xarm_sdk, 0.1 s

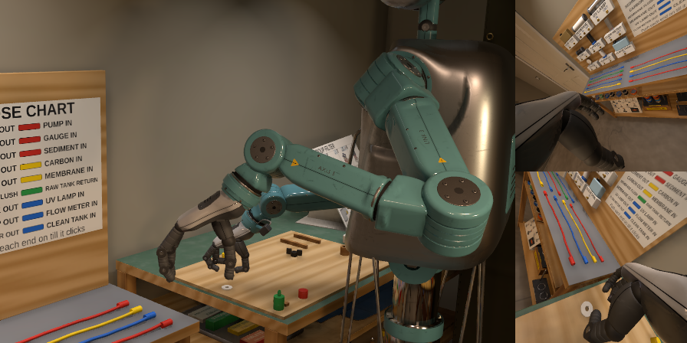R 485 -49 50, 0 0 -100, 96 27 0, 24, tips 17 20 106, 17 74 108, 6 43 74. L 247 500 278, 0 1 -100, -87 -50 0, 77, tips 15 -1 124, 24 -93 126, 7 -93 126. Base. Camera -259 1374 658, 42 -89 -21, -90 -43 3
right.set_servo_cartesian([485.2, -48.9, 50.1, -179.9, 0.1, 105.7])
right.set_gripper_position(209)
right.move_thumb(16.8, 19.9, 106.0)
right.move_index(16.6, 73.6, 107.7)
right.move_middle(6.2, 43.5, 74.3)
left.set_servo_cartesian([246.5, 500.0, 278.3, -179.9, 0.4, -60.0])
left.set_gripper_position(681)
left.move_thumb(15.4, -1.1, 124.4)
left.move_index(24.2, -92.7, 125.7)
left.move_middle(6.6, -93.2, 125.5)
base.move(0.0, 0.0, 0.0)

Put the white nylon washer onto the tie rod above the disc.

right.set_servo_cartesian([485.7, -48.6, 48.2, -179.9, 0.1, 105.7])
right.set_gripper_position(206)
right.move_thumb(16.8, 19.7, 106.0)
right.move_index(16.5, 73.5, 108.0)
right.move_middle(6.2, 43.5, 74.8)
left.set_servo_cartesian([246.5, 499.7, 278.6, -179.9, 0.3, -60.0])
left.set_gripper_position(680)
left.move_thumb(15.4, -1.2, 124.5)
left.move_index(24.1, -93.5, 125.6)
left.move_middle(6.6, -93.1, 125.5)
